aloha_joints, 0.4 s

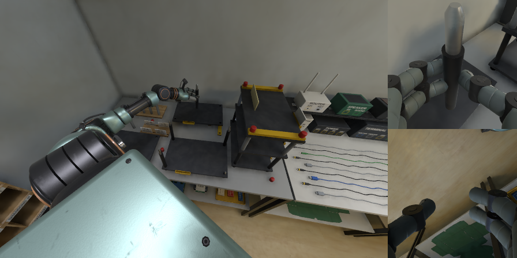R joints -40 12 130 0 -85 -70, 227 -301 812, 9 -15 -98, 21 97 -13, 36, tips 0 -27 145, 12 26 147, -12 26 147. L joints 2 57 94 73 -32 70, 625 466 1059, 87 -20 -46, -25 -97 -4, 10, tips 0 14 143, 12 -14 146, -12 -12 144. Torso joints 785. Base. Head 40 50. Camera 111 51 1542, 49 41 -77, 64 -77 0
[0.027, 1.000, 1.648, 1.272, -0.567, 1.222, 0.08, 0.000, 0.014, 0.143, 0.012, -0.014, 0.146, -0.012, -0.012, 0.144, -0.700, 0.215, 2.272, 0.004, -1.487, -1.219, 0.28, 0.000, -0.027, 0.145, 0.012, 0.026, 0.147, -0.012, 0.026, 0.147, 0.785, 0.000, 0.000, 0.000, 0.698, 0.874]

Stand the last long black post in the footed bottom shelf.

[-0.117, 0.901, 1.864, 1.201, -0.577, 1.180, 0.00, 0.000, -0.018, 0.123, 0.012, 0.018, 0.128, -0.012, 0.013, 0.131, -0.701, 0.216, 2.272, 0.005, -1.487, -1.219, 0.29, 0.000, -0.027, 0.145, 0.012, 0.026, 0.147, -0.012, 0.026, 0.147, 0.785, 0.000, 0.000, 0.000, 0.697, 0.874]
